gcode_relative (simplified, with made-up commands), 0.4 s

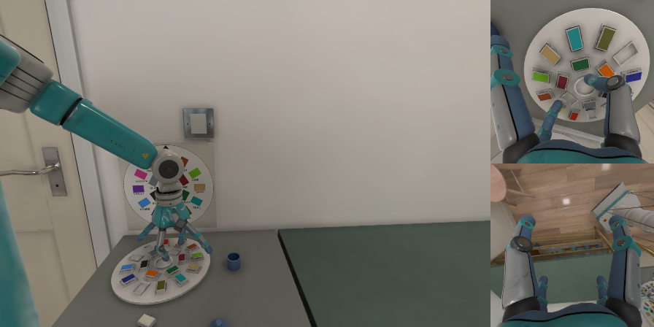R 360 -453 404, 0 0 -100, 0 100 0, 126, tips 0 -73 123, 72 0 123, 0 72 123, -72 0 123. L 328 558 50, 0 0 -100, -83 -56 0, 51, tips 0 32 123, 96 0 109, 0 -32 123, -97 0 108. Base. Head 49 15. Camera 137 70 397, 64 73 -25, 75 -66 0

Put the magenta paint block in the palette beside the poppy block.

T2 G91 G1 X-65.0 Y-91.7 Z-0.1 A0.2 B0.1 C1.6 S50.7
